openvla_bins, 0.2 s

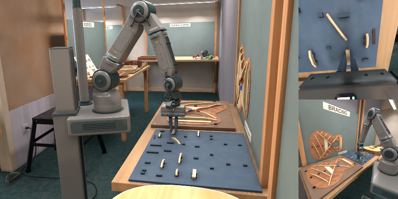R 116 144 1300, 3 97 24, -98 -2 22, 11. Base. Camera 482, -3 -97 -24

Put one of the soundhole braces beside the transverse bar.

128 124 127 128 128 128 19 128 128 128
